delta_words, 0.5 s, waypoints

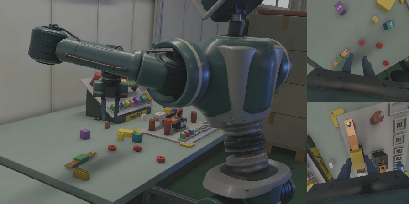R 97 403 1553, 0 100 1, 84 0 -54, 39. L -122 354 1193, 0 100 0, 100 0 6, 28. Base. Camera 480, 2 24 97, 100 -7 0

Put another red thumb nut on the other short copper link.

R up 14 near 2 tipaway 0 open 4 L left 6 up 10 near 10 ccw 2 B500500500
